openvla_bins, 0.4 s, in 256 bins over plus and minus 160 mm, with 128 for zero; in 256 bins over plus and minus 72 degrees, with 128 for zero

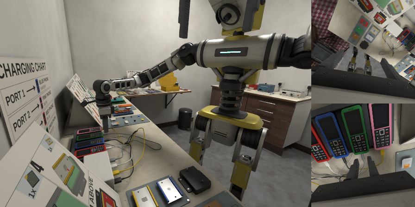R -247 124 685, -2 96 28, -44 -26 86, 25. L 106 -144 264, -2 96 28, -73 -21 65, 110. Base. Camera 380, 2 -96 -28

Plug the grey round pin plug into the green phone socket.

165 69 110 128 128 128 59 128 128 128 128 128 128 255 128 128 128
